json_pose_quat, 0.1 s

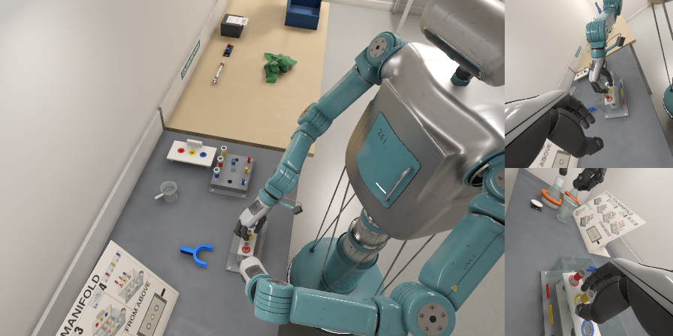R 472 -20 88, 1 4 -100, 97 24 2, 23, tips 15 28 125, 24 66 126, 7 66 124. L 532 185 212, 0 0 -100, -15 99 0, 28, tips 15 -25 125, 21 -68 125, 4 -69 125. Base. Camera 670 478 1066, -22 -59 -77, -96 27 6
{"right": {"position": [0.472, -0.020, 0.088], "rotation": [0.009, -0.617, -0.786, -0.019], "gripper": 0.023, "thumb": [0.015, 0.028, 0.125], "index": [0.024, 0.066, 0.126], "middle": [0.007, 0.066, 0.124]}, "left": {"position": [0.532, 0.185, 0.212], "rotation": [0.001, 0.075, -0.997, 0.001], "gripper": 0.028, "thumb": [0.015, -0.025, 0.125], "index": [0.021, -0.068, 0.125], "middle": [0.004, -0.069, 0.125]}, "base": [0.000, 0.000, 0.000]}

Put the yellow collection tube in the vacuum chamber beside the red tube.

{"right": {"position": [0.476, -0.021, 0.090], "rotation": [0.011, -0.619, -0.785, -0.017], "gripper": 0.027, "middle": [0.006, 0.074, 0.126]}, "left": {"position": [0.533, 0.185, 0.211], "rotation": [0.001, 0.075, -0.997, 0.000], "thumb": [0.015, -0.025, 0.124], "middle": [0.004, -0.069, 0.126]}}
